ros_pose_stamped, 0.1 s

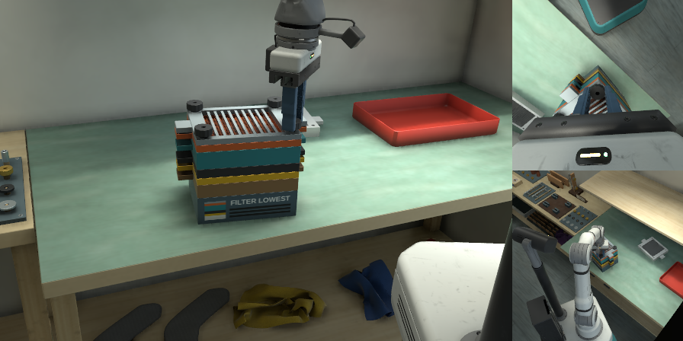R 303 369 976, 0 0 -100, -93 37 0, 26. Camera -539 426 1302, 90 0 -45, 1 -100 3
pose: {position: {x: 0.3032, y: 0.3691, z: 0.9765}, orientation: {x: -0.563, y: 0.826, z: -0.001, w: 0.001}}
gripper: {position: 0.0264}

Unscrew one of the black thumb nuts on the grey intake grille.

pose: {position: {x: 0.3032, y: 0.3691, z: 0.9763}, orientation: {x: -0.755, y: 0.656, z: 0.000, w: 0.001}}
gripper: {position: 0.0183}
